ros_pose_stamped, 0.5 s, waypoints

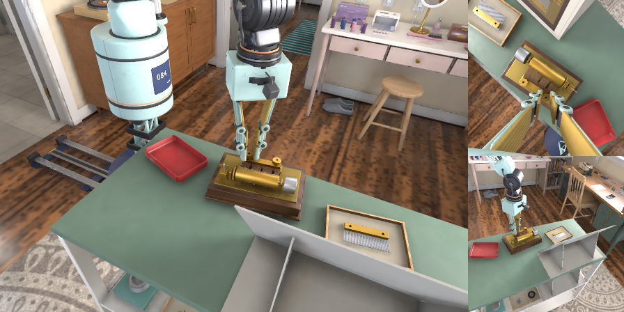R 688 -407 100, 0 0 -100, -82 -57 0, 20. Base. Camera 872 -965 576, -28 71 -65, 91 41 4
pose: {position: {x: 0.6882, y: -0.4075, z: 0.0999}, orientation: {x: 0.887, y: -0.462, z: 0.003, w: 0.001}}
gripper: {position: 0.0197}
base: {forward: 0.0000, left: 0.0000, turn_left: 0.000}

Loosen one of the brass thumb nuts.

pose: {position: {x: 0.6875, y: -0.4077, z: 0.0999}, orientation: {x: 0.885, y: -0.465, z: 0.002, w: -0.001}}
gripper: {position: 0.0347}
base: {forward: -0.0001, left: 0.0000, turn_left: 0.000}
